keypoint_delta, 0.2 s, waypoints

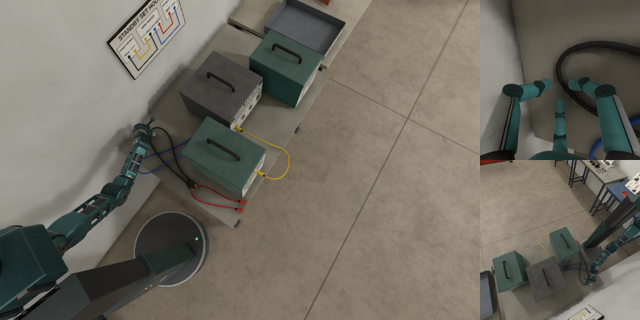R -567 1270 544, -15 93 34, 35 37 -86, 34, tips 0 -25 152, 22 13 152, -22 13 152. Base. Camera 2102, -3 96 29, 100 3 0

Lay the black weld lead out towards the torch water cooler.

R495512497497498503501502496t500500500i500500500m501500500 B500500500
